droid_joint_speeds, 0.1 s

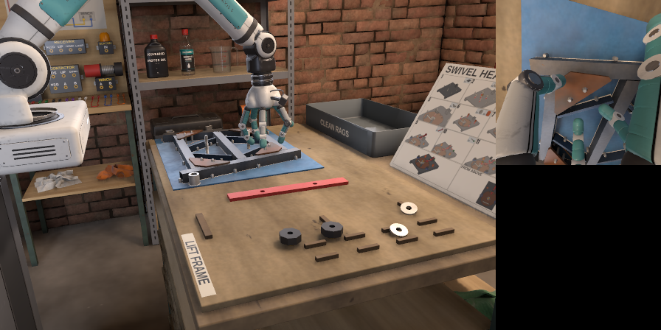R joints -14 38 94 -3 46 -123, 627 134 76, 3 -3 -100, -76 65 -5, 67, tips 0 -42 148, 113 -37 129, 24 33 147, -25 34 147, -112 -36 129. Torso joints 694. Base. Camera 256 -935 394, 27 91 -33, 95 -30 -4

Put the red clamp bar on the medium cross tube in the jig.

[0.25, -0.17, 0.19, 0.03, -0.04, 0.26, 0.58, 0.000, 0.000, 0.000, 0.000, 0.000, 0.000, 0.000, 0.000, 0.000, 0.000, 0.000, 0.000, 0.000, 0.000, 0.000, 0.000, 0.000, 0.000, 0.00]
